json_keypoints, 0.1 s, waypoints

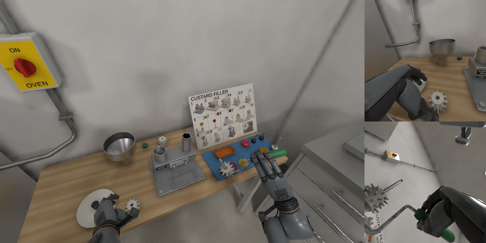R 510 -170 228, 93 35 15, -30 43 86, 19, tips 17 25 124, 25 60 124, 6 60 125, -14 60 121. L 306 274 80, 45 -10 -89, -37 -93 -8, 79, tips 17 1 124, 28 -95 125, 6 -94 124, -13 -40 67. Base. Camera 133 18 670, 75 16 -64, 21 -98 0
{"right": {"points": [398.6, -211.7, 210.3, 515.4, -178.1, 211.4, 503.8, -161.5, 244.6], "thumb": [17.3, 24.7, 123.6], "index": [24.7, 60.4, 124.4], "middle": [5.6, 59.8, 124.6], "ring": [-13.8, 60.2, 120.8]}, "left": {"points": [251.3, 286.6, 186.1, 287.3, 228.7, 75.8, 323.9, 319.9, 83.9], "thumb": [16.8, 0.8, 123.6], "index": [27.9, -94.5, 124.5], "middle": [5.6, -94.1, 124.4], "ring": [-13.1, -40.2, 66.9]}, "base": [0.0, 0.0, 0.000]}

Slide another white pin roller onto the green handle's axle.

{"right": {"points": [398.4, -211.7, 211.4, 513.1, -175.2, 218.4, 505.6, -164.4, 240.0], "thumb": [21.9, 59.7, 110.6], "index": [23.7, 43.3, 117.4], "middle": [5.6, 48.7, 120.4], "ring": [-13.9, 57.5, 119.7]}, "left": {"points": [256.4, 285.3, 176.0, 293.2, 229.0, 65.8, 328.3, 316.8, 73.6], "thumb": [16.8, -2.1, 123.6], "index": [28.0, -92.1, 124.5], "middle": [5.6, -93.5, 124.4], "ring": [-13.1, -40.2, 67.0]}}
